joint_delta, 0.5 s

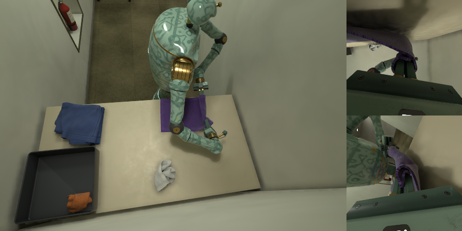R joints 5 42 -2 76 163 -138 -4, 296 -316 88, -26 92 -29, 64 -6 -76, 6. L joints 64 11 -130 109 -37 -51 -76, 249 -138 89, 26 -92 -28, 94 16 31, 4. Torso joints 385. Base. Camera 20 -831 1186, 3 43 -90, 99 14 10

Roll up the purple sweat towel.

R497498509500503488305498 L508493490504512486383498 B500500500
